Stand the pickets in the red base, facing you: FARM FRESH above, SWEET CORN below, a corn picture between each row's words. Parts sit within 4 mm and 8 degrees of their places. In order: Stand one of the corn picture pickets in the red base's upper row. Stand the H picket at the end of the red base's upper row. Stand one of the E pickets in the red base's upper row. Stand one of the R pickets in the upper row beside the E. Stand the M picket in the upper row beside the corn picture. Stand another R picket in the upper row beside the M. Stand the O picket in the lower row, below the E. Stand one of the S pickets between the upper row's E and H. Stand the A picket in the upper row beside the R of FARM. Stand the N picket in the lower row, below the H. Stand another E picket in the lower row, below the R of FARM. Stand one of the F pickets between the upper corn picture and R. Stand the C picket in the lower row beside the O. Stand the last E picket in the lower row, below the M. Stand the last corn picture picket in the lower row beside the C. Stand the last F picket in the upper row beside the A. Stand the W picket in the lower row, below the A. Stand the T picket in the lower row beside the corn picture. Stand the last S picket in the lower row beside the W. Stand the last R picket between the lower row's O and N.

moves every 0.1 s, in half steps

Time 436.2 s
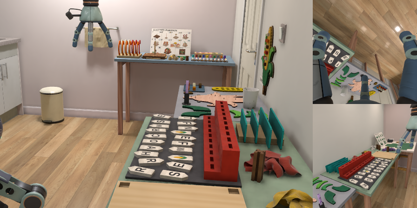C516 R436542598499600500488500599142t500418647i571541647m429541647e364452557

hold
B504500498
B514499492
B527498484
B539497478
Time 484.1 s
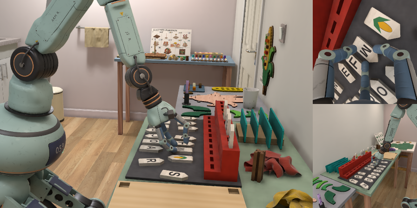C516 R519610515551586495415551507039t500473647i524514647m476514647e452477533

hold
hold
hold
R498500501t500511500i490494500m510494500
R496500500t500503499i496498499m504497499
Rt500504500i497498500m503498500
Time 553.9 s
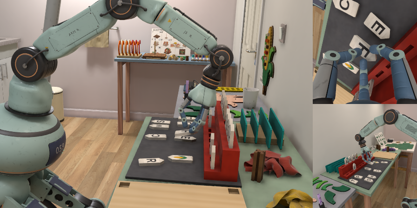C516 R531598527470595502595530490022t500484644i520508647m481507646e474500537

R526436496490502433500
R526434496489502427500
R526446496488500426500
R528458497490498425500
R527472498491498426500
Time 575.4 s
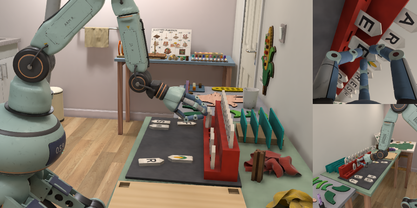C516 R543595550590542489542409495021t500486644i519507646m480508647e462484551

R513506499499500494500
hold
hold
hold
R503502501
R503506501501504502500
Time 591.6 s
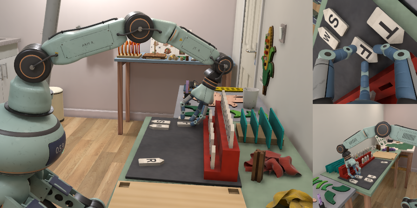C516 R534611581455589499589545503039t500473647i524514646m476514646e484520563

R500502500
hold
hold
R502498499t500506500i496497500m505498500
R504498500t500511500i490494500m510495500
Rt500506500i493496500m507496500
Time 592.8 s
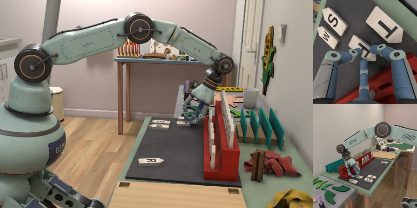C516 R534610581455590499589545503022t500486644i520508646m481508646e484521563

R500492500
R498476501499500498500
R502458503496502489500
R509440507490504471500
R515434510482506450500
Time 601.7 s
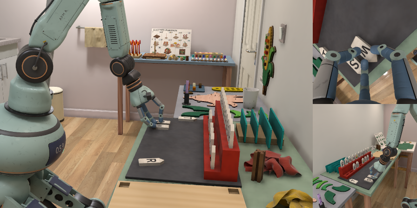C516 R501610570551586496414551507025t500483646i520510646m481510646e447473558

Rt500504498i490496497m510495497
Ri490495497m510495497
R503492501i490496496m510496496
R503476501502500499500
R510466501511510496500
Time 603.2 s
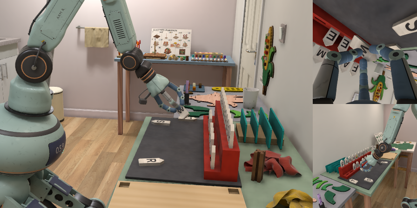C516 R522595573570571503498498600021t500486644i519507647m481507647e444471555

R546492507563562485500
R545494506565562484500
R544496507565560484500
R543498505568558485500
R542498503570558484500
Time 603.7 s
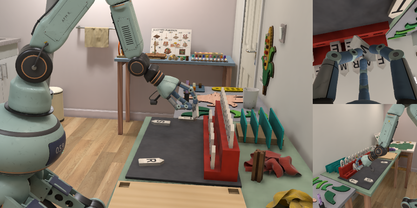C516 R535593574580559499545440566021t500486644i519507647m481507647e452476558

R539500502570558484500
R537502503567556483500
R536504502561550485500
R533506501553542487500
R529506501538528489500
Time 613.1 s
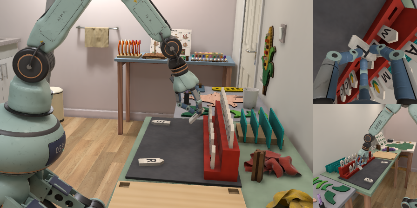C516 R537594559545589506589456493021t500487644i520508646m481508646e451475549

R501508451496504442500
R498502450494506443500
R500498437488508442500
R503496431487510443500
R513500441488512453500
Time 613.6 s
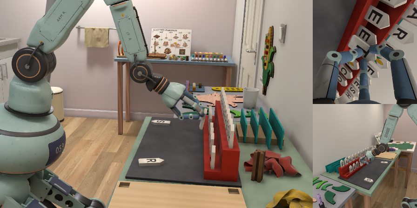C516 R539593543583555496555417494021t500487644i520508646m481508646e453476545

R524508458490510464500
R526512477493506476500
R521512488
R511506496500502496500
hold
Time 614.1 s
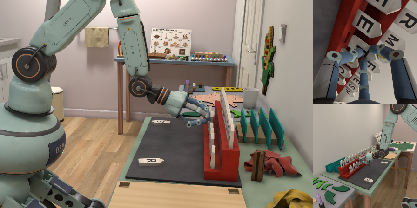C516 R544595538590542490542409495021t500487644i520508646m481508646e462485544

hold
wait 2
R502504499
R501508497
R499510498
R499510498
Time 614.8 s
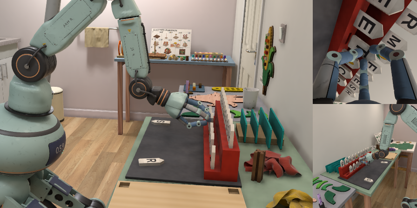C516 R544596537590542490542409495021t500487644i520508646m481508646e464486544

R500512500
R500512500
R500512500
R500510500
R500510500
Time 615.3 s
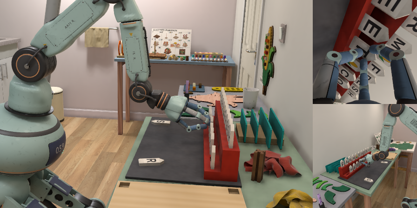C516 R544599537590542490542409495021t500487644i520508646m481508646e466488543

R500512500
hold
hold
hold
hold
R498500501
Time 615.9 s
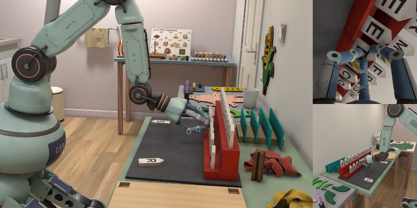C516 R544601537590542490542409495021t500487644i520508646m481508646e467490543

R497500499t500498500i492499497m507499497
R497498499t500492502i498502499m502502499
R496498500t500488502i503505500m497505500
R484494505t500489502i504506500m496506500
R471486510504504500500t500493501i505505501m495505501
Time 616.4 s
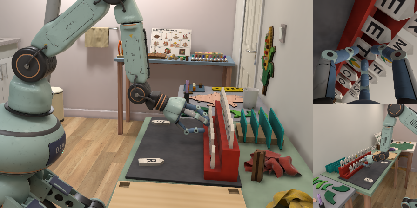C516 R542600538590542490542409495032t500476646i521512646m479512646e466489544

R456478524519516500500i503502500m497502500
R446476539538528501500i501501500m499501500
R450482544554540500500
R459488541564550499500
R463492543571554497500
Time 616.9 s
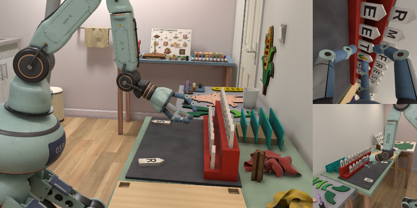C516 R530595547586547481533420450039t500473647i524514647m476514646e458480552

R462494546572554496500
R463494548571554497500
R463496550571554497500
R463498550571554497500
R466500548571554497500
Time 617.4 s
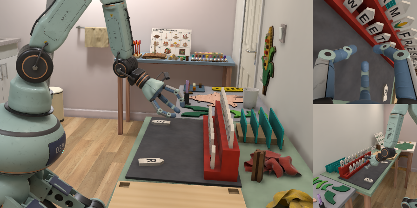C516 R519594560576560475491471405039t500473647i524514647m476514646e448474559

R466502548571556497500
R468504547569556498500
R469504546567556499500
R473506544566558500500
R474508539566560500500
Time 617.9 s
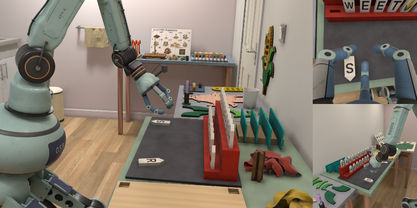C516 R510596573564574480441531425039t500473647i524514647m476514646e442470561

R477508535564560501500
R482510532563562504500
R482512529561562505500
R485518525552554506500
R489522521541542506500
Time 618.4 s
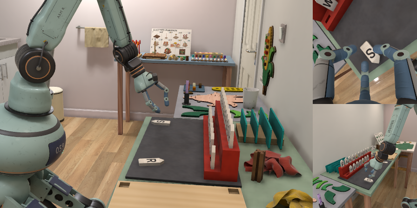C516 R504599582553584491415553493039t500473647i524514647m476514646e440469561

R493522511524524504500
R496518505510508501500
R498512501503502501500
hold
hold
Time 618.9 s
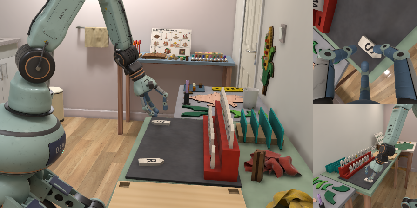C516 R503603583551586495415551509039t500473647i524514647m476514646e442471562

hold
R500518500500502500500
R499534498499504498500
R502532499
R500520500
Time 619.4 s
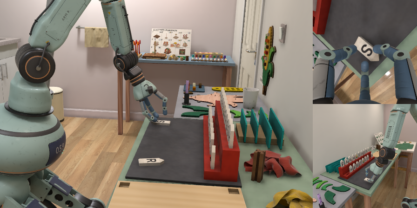C516 R503608583551586494415552510039t500473647i524514647m476514646e447474564

R499512498
R499510498
hold
hold
hold
R498498501t500511500i490494500m510494500
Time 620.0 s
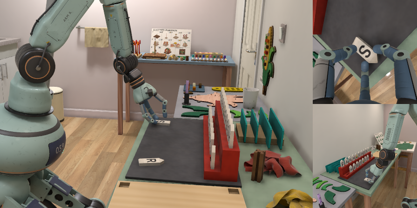C516 R503610583551586494415552510039t500473647i524514647m476514646e448475565

R497498502t500504499i496498499m503498499
Rt500504500i497498500m503498500
Rt500505500i497499500m505498500
Rt500504499i496498499m504498499
Rt500506497i491495496m508496496
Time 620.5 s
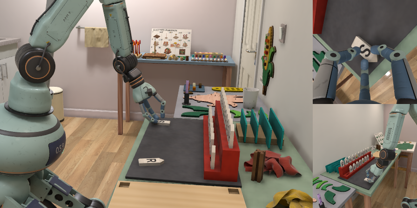C516 R502610583551586494415552510025t500482646i520510647m481510647e448475565

Rm508496496
Rt500502499
hold
R500494500
R503480501
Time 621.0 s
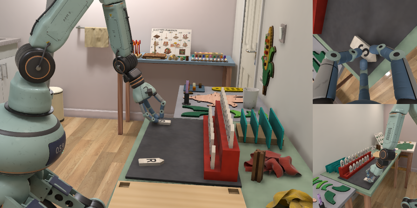C516 R502610583551586494415552510022t500485644i519508646m480508646e448475565

R508468502493492500500
R520462502480478498500
R530464503465460496500
R533472504450444495500
R534478506441436496500
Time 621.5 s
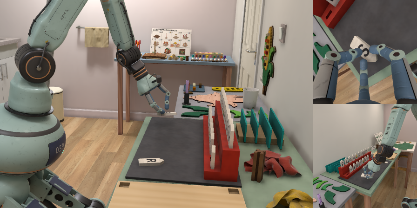C516 R508601584556582488419552473022t500485644i519508646m480508646e444472564

R535482507440436497500
R538484505436436499500
R541484506436436499500
R543486505434436500500
R545488506433438501500
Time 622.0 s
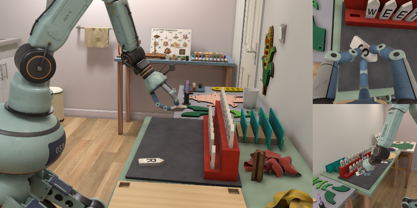C516 R519596585567572480457516411022t500485644i519508646m480508646e447475568

R547490504434440502500
R547492504432440503500
R547492504432442503500
R544494504432442503500
R543496502432442503500
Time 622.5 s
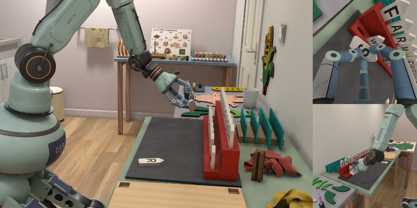C516 R532594586577560479511455412022t500485644i519507646m480508646e453480571

R542498503432442503500
R539500502431442502500
R538500501431444502500
R535502500438450502500
R534506498447458501500
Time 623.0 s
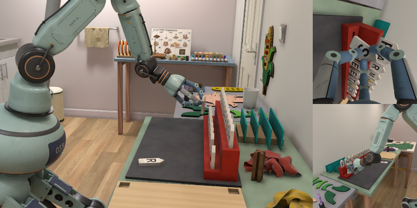C516 R543594587585552487546416471022t500485644i519507646m480508646e458484570

R529508499463470501500
R525508499479484501500
R516508500493494500500
hold
R502500499500500500500
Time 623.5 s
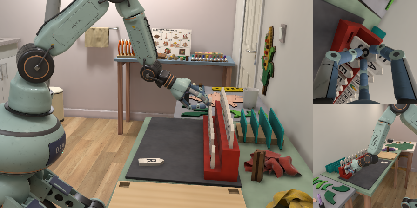C516 R549595587586550490549413494022t500485644i519507646m480508646e461487570

hold
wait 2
R498502501
R499506503502502499500
R501510502503504498500
R501512502
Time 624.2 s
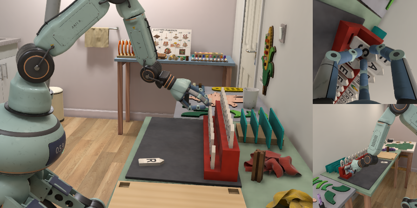C516 R549597587586549489549413492022t500485644i519507646m480508646e462488570

R500512500
R500512500
R500512500
R500512500
R500512500
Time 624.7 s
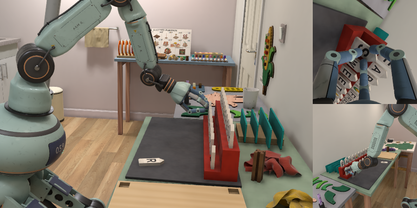C516 R549600587586549489548413492022t500485644i519507646m480508646e464490571

R500510500
hold
hold
hold
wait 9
R497500499
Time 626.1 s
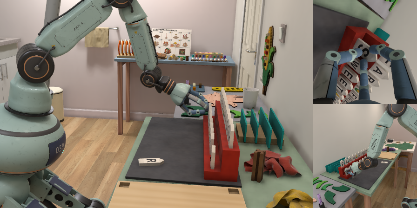C516 R549601587586549489548413492022t500485644i519507646m480508646e465491572

Rt500497501i495501498m506500498
R498498501t500492502i500504500m500504500
R496496500t500488502i504506500m496506500
R481488495
R463480485501498502500i504503501
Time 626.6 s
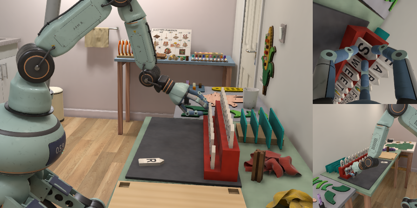C516 R547600587586549489549413492035t500474646i522512646m478513646e463490571

R446476449501494513500
R433474407501492525500
R429480377502490538500
R434490367502488550500
R446496371502488557500
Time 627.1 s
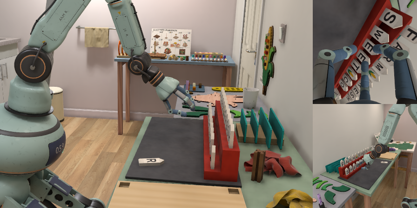C516 R530595562571571497571429495039t500473646i524514647m476514646e448473553

R454498376502488562500
R458494383502490566500
R456490384502490566500
R455494378500492566500
R455496375495492566500
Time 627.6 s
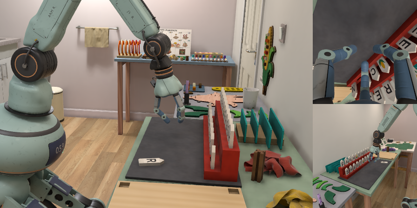C516 R516594531520598504598480503039t500473646i524514647m476514646e443470540

R458508376491492563500
R461520377490492562500
R464524386490490562500
R465524395489490563500
R473526420490492550500
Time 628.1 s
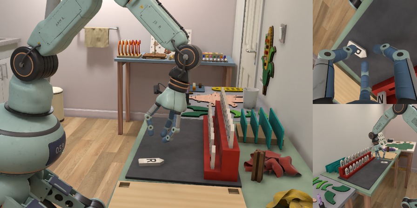C516 R504598500464593497592536511039t500473646i524514647m476514646e461487528

R484528446493494535500
R491524470495496519500
R496520489
R499512498
hold
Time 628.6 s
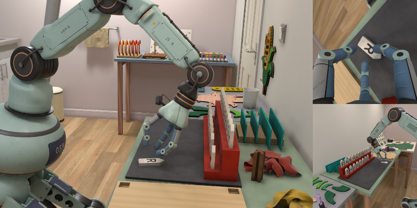C516 R501603492449586493585552512039t500473646i524514647m476514646e469497524

hold
hold
R502518499500502500500
R502532499
R502530499
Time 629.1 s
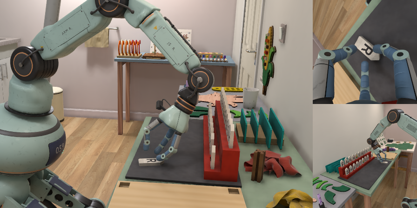C516 R501608492449586493585552512039t500473646i524514647m476514646e470499523

R500520500
R500512500
R500510500
hold
hold
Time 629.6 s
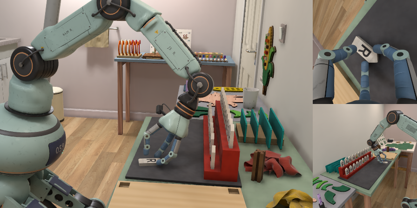C516 R501610492449586493585552512039t500473646i524514647m476514646e471501522

hold
R503500501t500511500i490494499m510494500
Rt500503499i495497498m503498499
Rt500503500i496498500m503498500
R500500500t500505500i498500500m505498500
Rt500504500i500501500m500501500
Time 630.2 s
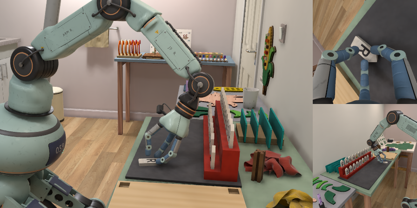C516 R502610492449586493585552512028t500479646i519510647m480511647e471501523

Rt500505500i500501500
R500500500t500501499i495498498m504498498
Rt500504498i491496497m509495497
Ri490495497m510495497
R500494500
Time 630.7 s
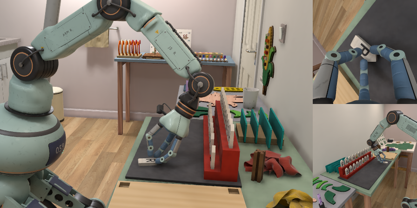C516 R502610492449586493585552512022t500485645i519508647m480508647e471501523

R500482500i491497496
R504468500504502491500
R514456496510502473500
R522452494514502454500m510498496
R529458494522504436500
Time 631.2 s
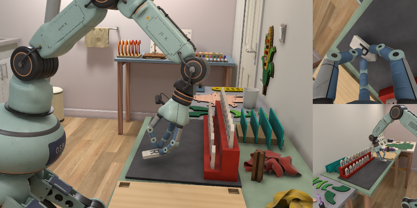C516 R505602492466594499593534513021t500486644i519507646m480508647e463490523

R534468494523506426500
R535474493518508424500
R535480493513508429500
R534486494508508439500
R532490495504510449500
